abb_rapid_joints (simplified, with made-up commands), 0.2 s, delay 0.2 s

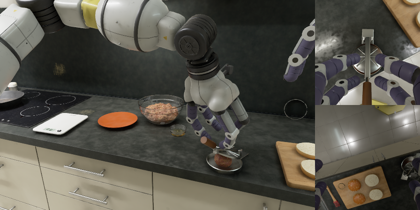R joints 140 15 -126 61 -40 100 113, 748 -215 379, 0 0 -100, -20 98 0, 202, tips 29 -117 235, 29 116 235, -29 116 235, -29 -116 235. L joints 129 21 -115 99 -79 69 -17, 761 96 136, 40 0 -91, 0 -100 0, 33, tips 30 29 235, 29 -29 234, -29 -30 234, -29 30 234. Torso joints 516. Camera 167 -294 487, 61 72 -34, 76 -65 -2
T_ROB_R: MoveAbsJ [140.5,14.7,-125.8,60.6,-40.1,100.1,112.9], v10, fine, tool0;
T_ROB_R: g_MoveTo 201.7;
T_ROB_R: Set_thumb [29.5,-116.6,234.7];
T_ROB_R: Set_index [29.5,116.4,234.7];
T_ROB_R: Set_middle [-29.5,116.4,234.7];
T_ROB_R: Set_ring [-29.5,-116.4,234.7];
T_ROB_L: MoveAbsJ [129.1,21.1,-115.2,99.5,-78.6,68.9,-16.8], v10, fine, tool0;
T_ROB_L: g_MoveTo 32.5;
T_ROB_L: Set_thumb [29.5,29.2,234.6];
T_ROB_L: Set_index [29.5,-28.9,234.4];
T_ROB_L: Set_middle [-29.5,-29.8,234.5];
T_ROB_L: Set_ring [-29.5,29.8,234.2];
Set_torso [516.2];

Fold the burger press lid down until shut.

T_ROB_R: MoveAbsJ [140.4,14.8,-125.8,60.8,-40.1,100.0,113.0], v10, fine, tool0;
T_ROB_L: MoveAbsJ [125.6,19.4,-116.5,94.2,-80.2,66.9,-19.5], v150, fine, tool0;
T_ROB_L: g_MoveTo 32.7;
T_ROB_L: Set_thumb [29.5,28.9,234.5];
T_ROB_L: Set_index [29.5,-29.2,234.3];
T_ROB_L: Set_middle [-29.5,-29.3,234.4];
T_ROB_L: Set_ring [-29.5,30.4,234.1];
Set_torso [517.8];
